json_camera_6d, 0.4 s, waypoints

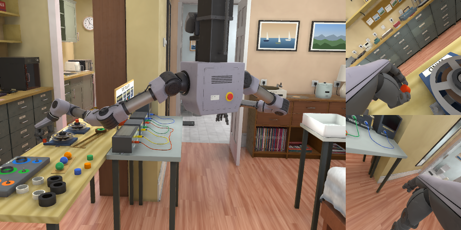R 359 47 2136, -2 98 22, -45 -20 87, 96, tips 15 -12 123, 26 105 124, 5 106 125, -16 106 122, -40 102 103. L -713 136 1642, -3 98 21, 100 4 -4, 15, tips 15 -31 124, 22 -61 126, 5 -61 125, -11 -40 61, -27 -38 56. Base. Camera 555, 2 -98 -22
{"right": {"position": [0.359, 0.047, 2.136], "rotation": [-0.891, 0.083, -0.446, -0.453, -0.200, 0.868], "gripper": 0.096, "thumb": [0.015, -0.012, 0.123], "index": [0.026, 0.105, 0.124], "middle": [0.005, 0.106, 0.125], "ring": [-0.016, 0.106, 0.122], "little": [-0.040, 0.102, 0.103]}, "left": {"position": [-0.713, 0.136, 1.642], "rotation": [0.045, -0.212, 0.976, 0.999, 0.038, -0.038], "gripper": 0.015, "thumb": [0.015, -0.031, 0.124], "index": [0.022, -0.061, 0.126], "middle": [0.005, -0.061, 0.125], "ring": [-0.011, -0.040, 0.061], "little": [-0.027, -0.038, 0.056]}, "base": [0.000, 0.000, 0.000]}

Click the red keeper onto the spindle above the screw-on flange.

{"right": {"position": [0.359, 0.047, 2.136], "rotation": [-0.891, 0.083, -0.446, -0.453, -0.201, 0.868], "gripper": 0.096, "thumb": [0.015, -0.012, 0.123], "index": [0.026, 0.105, 0.124], "middle": [0.005, 0.106, 0.125], "ring": [-0.016, 0.106, 0.122], "little": [-0.040, 0.102, 0.103]}, "left": {"position": [-0.673, 0.084, 1.707], "rotation": [0.045, -0.216, 0.975, 0.998, 0.048, -0.036], "gripper": 0.000, "thumb": [0.016, -0.044, 0.120], "index": [0.022, -0.056, 0.124], "middle": [0.005, -0.054, 0.123], "ring": [-0.011, -0.041, 0.057], "little": [-0.027, -0.039, 0.053]}, "base": [0.000, 0.000, 0.000]}
